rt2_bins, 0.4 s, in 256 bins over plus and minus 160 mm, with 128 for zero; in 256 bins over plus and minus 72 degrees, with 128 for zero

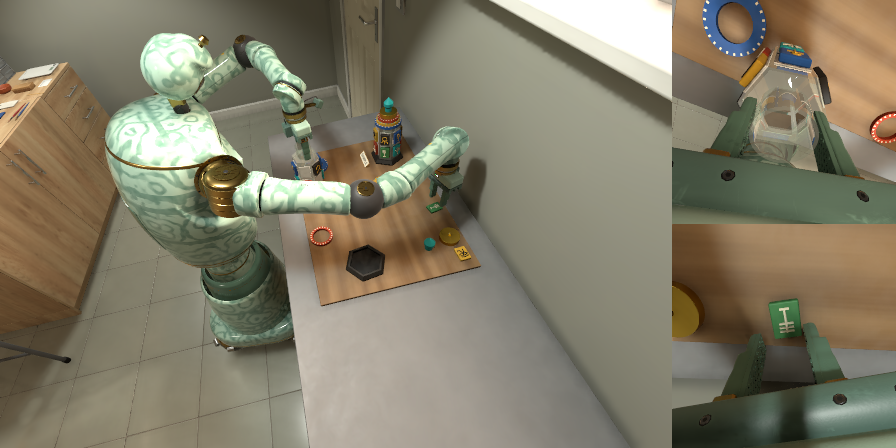R 629 -441 60, 0 -1 -100, 15 99 -1, 38. L 384 -74 168, 0 0 -100, -19 -98 0, 52. Base. Camera 45 -826 787, 30 55 -78, 80 -59 -11

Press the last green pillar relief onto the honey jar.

0 127 130 114 128 128 123 151 128 128 128 128 128 128 159 128 128 128
